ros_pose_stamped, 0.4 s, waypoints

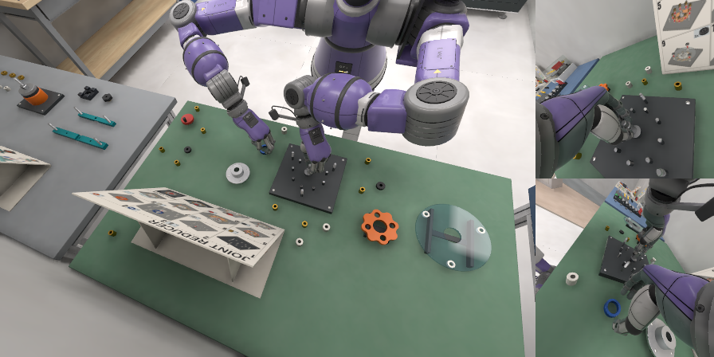R 343 -187 43, 0 0 -100, 34 94 0, 48, tips 15 15 124, 24 79 125, 6 78 125, -10 40 66. L 388 -4 64, 0 0 -100, -70 -71 0, 7, tips 16 -36 125, 24 -61 126, 6 -55 125, -10 -43 57. Base. Camera 774 58 696, -42 -24 -88, -36 93 -8
right_pose: {position: {x: 0.3432, y: -0.1865, z: 0.0427}, orientation: {x: 0.174, y: 0.985, z: 0.000, w: 0.001}}
right_gripper: {position: 0.0484}
right_thumb: {thumb_x: 0.0150, thumb_y: 0.0151, thumb_z: 0.1239}
right_index: {index_x: 0.0238, index_y: 0.0787, index_z: 0.1251}
right_middle: {middle_x: 0.0059, middle_y: 0.0783, middle_z: 0.1248}
right_ring: {ring_x: -0.0100, ring_y: 0.0404, ring_z: 0.0663}
left_pose: {position: {x: 0.3876, y: -0.0041, z: 0.0640}, orientation: {x: 0.926, y: -0.378, z: -0.001, w: 0.001}}
left_gripper: {position: 0.0070}
left_thumb: {thumb_x: 0.0160, thumb_y: -0.0361, thumb_z: 0.1246}
left_index: {index_x: 0.0243, index_y: -0.0614, index_z: 0.1262}
left_middle: {middle_x: 0.0059, middle_y: -0.0548, middle_z: 0.1253}
left_ring: {ring_x: -0.0101, ring_y: -0.0430, ring_z: 0.0571}
base: {forward: 0.0000, left: 0.0000, turn_left: 0.000}

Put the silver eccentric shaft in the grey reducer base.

right_pose: {position: {x: 0.3433, y: -0.1859, z: 0.0424}, orientation: {x: 0.174, y: 0.985, z: 0.000, w: 0.001}}
right_gripper: {position: 0.0487}
right_thumb: {thumb_x: 0.0151, thumb_y: 0.0148, thumb_z: 0.1239}
right_index: {index_x: 0.0237, index_y: 0.0790, index_z: 0.1248}
right_middle: {middle_x: 0.0059, middle_y: 0.0785, middle_z: 0.1249}
right_ring: {ring_x: -0.0100, ring_y: 0.0404, ring_z: 0.0666}
left_pose: {position: {x: 0.3876, y: -0.0041, z: 0.0480}, orientation: {x: 0.926, y: -0.377, z: 0.000, w: 0.002}}
left_gripper: {position: 0.0000}
left_thumb: {thumb_x: 0.0180, thumb_y: -0.0432, thumb_z: 0.1226}
left_index: {index_x: 0.0223, index_y: -0.0545, index_z: 0.1231}
left_middle: {middle_x: 0.0058, middle_y: -0.0541, middle_z: 0.1251}
left_ring: {ring_x: -0.0100, ring_y: -0.0420, ring_z: 0.0579}
base: {forward: -0.0004, left: -0.0001, turn_left: 0.000}
